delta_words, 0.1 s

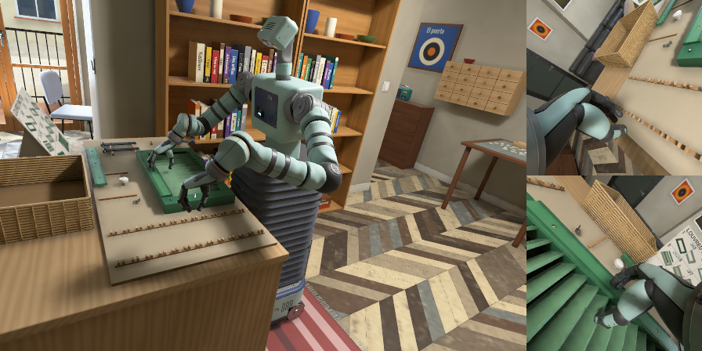R -338 532 1157, -1 100 -1, -86 -1 -50, 53, tips 13 7 104, 20 72 106, 6 72 105. L -126 439 728, 1 100 0, 99 -1 17, 12, tips 12 -27 104, 20 -51 105, 6 -52 105. Base. Camera 600, 5 40 91, 99 -13 0

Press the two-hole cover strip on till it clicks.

R left 1 up 26 near 1 tipright 1 close 1t500500500i500500500m500499500 L left 1 close 1t500500500i500500500m500500500 B500500500
